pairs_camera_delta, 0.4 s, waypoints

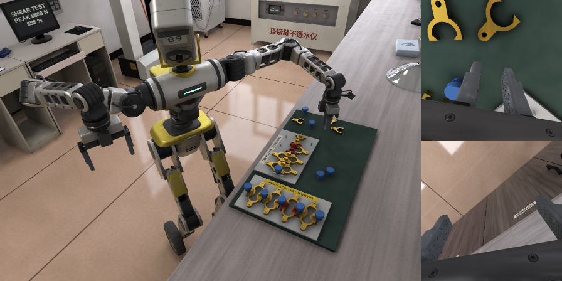R -293 51 904, 8 77 63, 87 -36 34, 110. L 504 -69 1332, 8 77 63, -7 64 -77, 27. Base. Camera 881, -8 -77 -63

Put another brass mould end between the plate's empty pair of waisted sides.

R: position x=+0 y=+0 z=+0 | L: position x=+59 y=-51 z=+50 rotation rx=-1.3 ry=-10.6 rz=-9.0 | base forward=+0 left=+0 turn_left=+0.0
